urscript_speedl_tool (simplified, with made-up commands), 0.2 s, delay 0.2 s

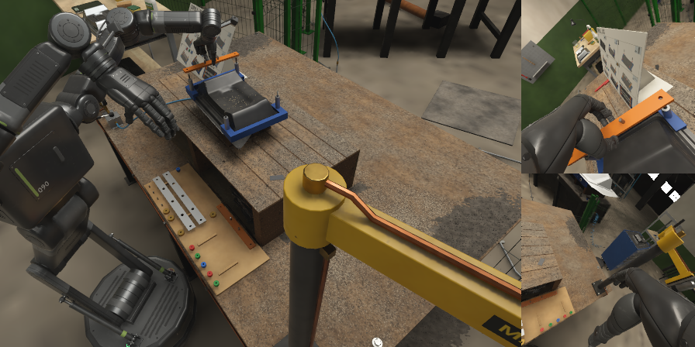R -272 451 595, -1 100 0, 94 0 -33, 96, tips 15 -12 123, 21 106 124, 4 106 125, -13 107 122, -28 104 102. L -245 672 1304, 0 100 1, 53 1 -85, 23, tips 15 -27 124, 24 -64 125, 6 -64 125, -10 -43 55, -22 -42 51. Base. Camera 1090, -4 73 69, 100 5 0

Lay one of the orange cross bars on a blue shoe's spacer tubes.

right: speedl(in_tool([0.000, 0.000, 0.000, 0.00, 0.00, 0.00]), a=5)
right: rq_move(0)
right: set_thumb([0.000, 0.000, 0.000])
right: set_index([0.000, 0.000, 0.000])
right: set_middle([0.000, 0.000, 0.000])
right: set_ring([0.000, 0.000, 0.000])
right: set_little([0.000, 0.000, 0.000])
left: speedl(in_tool([0.001, 0.002, 0.022, 0.04, 0.02, 0.00]), a=5)
left: rq_move(235)
left: set_thumb([0.000, 0.000, 0.000])
left: set_index([0.000, 0.000, 0.000])
left: set_middle([0.000, 0.000, 0.000])
left: set_ring([0.000, 0.000, 0.000])
left: set_little([0.000, 0.000, 0.000])
set_base([0.000, 0.000, 0.00])
